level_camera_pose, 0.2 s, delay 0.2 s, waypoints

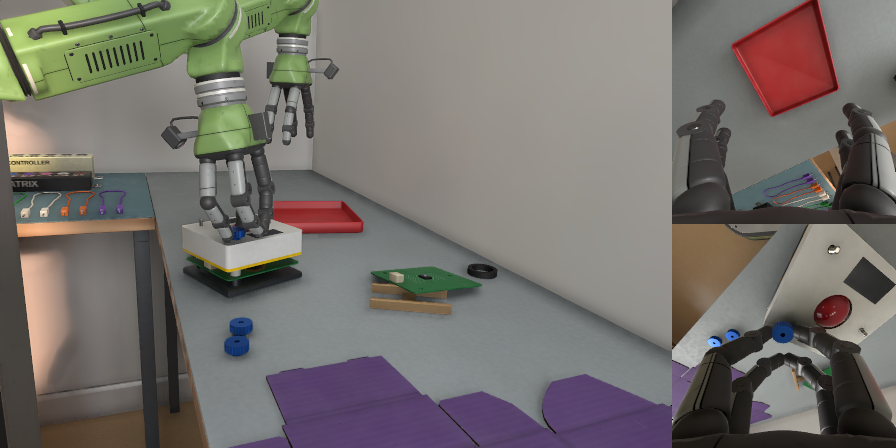R -104 178 636, 20 98 -6, 28 0 96, 19, tips 18 -18 146, 18 17 146, -18 5 146, -18 -6 146. L -85 100 1041, 0 100 0, -24 0 -97, 126, tips 18 74 147, 18 -74 147, -18 -74 147, -18 74 147. Base. Camera 270, 1 26 97, 100 -4 0
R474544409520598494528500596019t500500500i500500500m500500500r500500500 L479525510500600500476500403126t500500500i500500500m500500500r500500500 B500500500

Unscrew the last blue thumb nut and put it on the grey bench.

R473544412516598513436500577004t500510497i500484494m500487494r500513494
